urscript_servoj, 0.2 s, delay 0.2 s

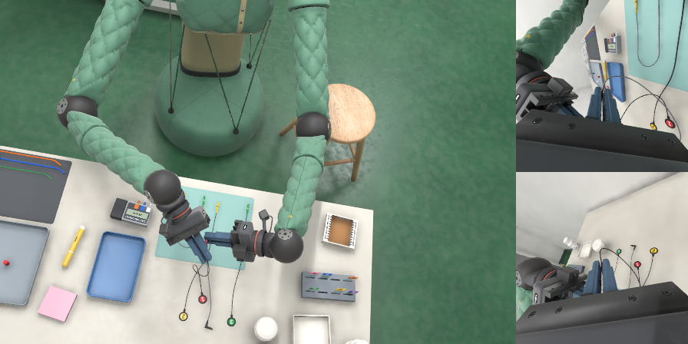R joints 59 27 -38 91 -128 62 -144, 1016 -109 201, 71 50 -50, 28 -85 -44, 5. L joints 61 4 -27 61 -84 91 4, 955 -93 159, -23 -91 -35, 45 22 -86, 5. Torso joints 543. Camera 1340 -192 1465, -40 17 -90, 8 99 15
servoj([1.0314, 0.4759, -0.6639, 1.5803, -2.2413, 1.0808, -2.5132]) # right
rq_move(243) # right
servoj([1.0641, 0.0785, -0.4791, 1.0670, -1.4633, 1.5825, 0.0688]) # left
rq_move(243) # left
set_torso([0.543])

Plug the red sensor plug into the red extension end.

servoj([1.0313, 0.4657, -0.6542, 1.5728, -2.2469, 1.0870, -2.5211]) # right
rq_move(255) # right
servoj([1.0618, 0.0692, -0.4629, 1.0684, -1.4830, 1.5850, 0.0774]) # left
rq_move(255) # left
